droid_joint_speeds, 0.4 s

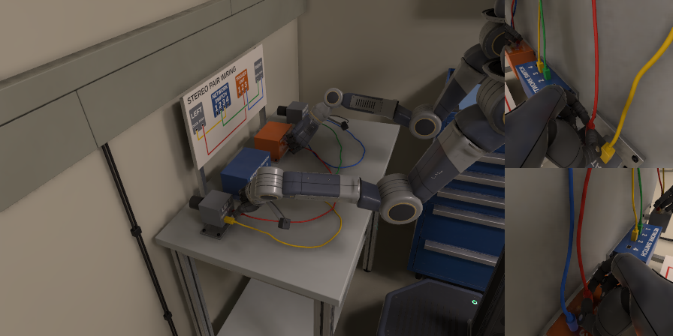R joints -6 33 4 63 26 -59 -120, 664 -116 33, 75 -18 -64, -3 95 -31, 2, tips 18 34 107, 19 57 108, 7 45 63, -10 43 56, -22 42 51. L joints 14 38 9 59 31 -71 -143, 662 304 45, 75 23 -62, 3 93 37, 2, tips 19 -34 106, 18 -57 109, 7 -45 63, -10 -43 56, -22 -42 51. Torso joints 652. Base. Camera 206 966 736, 42 -72 -56, -89 -45 -9

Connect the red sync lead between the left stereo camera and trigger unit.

[0.00, -0.07, 0.00, 0.11, -0.01, -0.03, 0.02, 0.95, -0.005, -0.059, 0.030, -0.009, 0.053, 0.033, 0.000, 0.000, 0.000, 0.000, 0.000, 0.000, 0.000, 0.000, 0.000, 0.00, -0.08, 0.00, 0.12, 0.01, -0.04, 0.02, 0.95, -0.004, 0.058, 0.033, -0.014, -0.054, 0.035, 0.000, 0.000, 0.000, 0.000, 0.000, 0.000, 0.000, 0.000, 0.000, 0.000, 0.000, 0.000, 0.000]
